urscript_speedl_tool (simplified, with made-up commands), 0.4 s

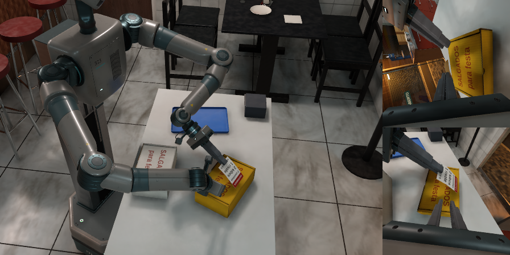R 115 1230 986, 37 79 49, 82 -3 -57, 23. L 139 1195 1094, 69 57 -44, -48 82 32, 0. Base. Camera 1371, 0 67 74, 100 0 0

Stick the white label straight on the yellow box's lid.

right: speedl(in_tool([0.000, 0.000, 0.000, 0.00, 0.00, 0.00]), a=5)
right: rq_move(209)
left: speedl(in_tool([-0.002, 0.062, 0.022, 0.00, 0.00, 0.00]), a=5)
left: rq_move(255)
set_base([0.000, 0.000, 0.000])
